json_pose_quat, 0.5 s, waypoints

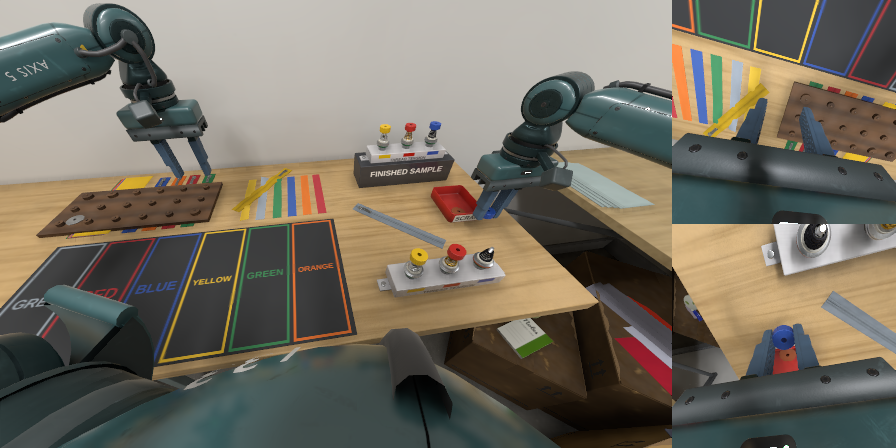R 518 -190 77, -1 -1 -100, -40 92 -1, 24. L 417 404 142, 1 -1 -100, -42 91 -1, 43. Base. Head 15 45. Camera 108 21 384, 68 18 -71, 26 -97 0
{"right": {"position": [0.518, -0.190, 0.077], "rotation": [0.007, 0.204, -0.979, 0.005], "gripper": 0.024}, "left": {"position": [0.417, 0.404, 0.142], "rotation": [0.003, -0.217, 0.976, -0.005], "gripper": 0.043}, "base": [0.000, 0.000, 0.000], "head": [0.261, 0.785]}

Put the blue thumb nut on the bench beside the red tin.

{"right": {"position": [0.521, -0.190, 0.015], "rotation": [0.004, 0.204, -0.979, 0.005], "gripper": 0.000}}
